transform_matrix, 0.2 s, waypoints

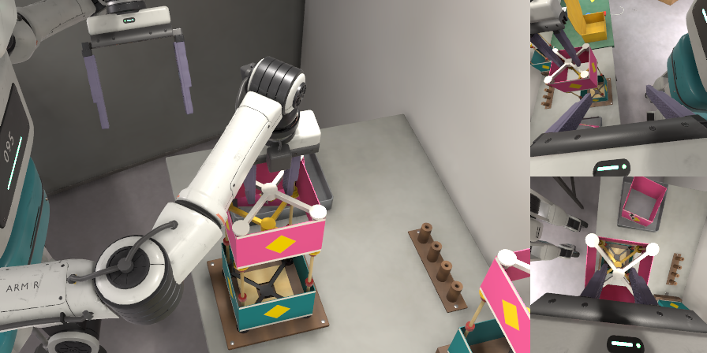R 520 23 330, -1 12 -99, 98 21 1, 51. L 322 147 386, 14 -63 -77, -98 -21 0, 128. Base. Camera 471 -646 1170, 4 64 -77, 100 -5 1
right matrix: -0.208 0.978 -0.012 0.520 0.971 0.207 0.121 0.023 0.121 0.013 -0.993 0.330; gripper: 0.051
left matrix: 0.164 -0.977 0.139 0.322 -0.749 -0.215 -0.626 0.147 0.642 -0.001 -0.767 0.386; gripper: 0.128
base: 0.000 0.000 0.000

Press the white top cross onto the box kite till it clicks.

right matrix: -0.208 0.978 -0.013 0.520 0.971 0.208 0.120 0.018 0.120 0.013 -0.993 0.363; gripper: 0.091
left matrix: 0.164 -0.977 0.139 0.322 -0.749 -0.215 -0.626 0.147 0.642 -0.002 -0.767 0.386
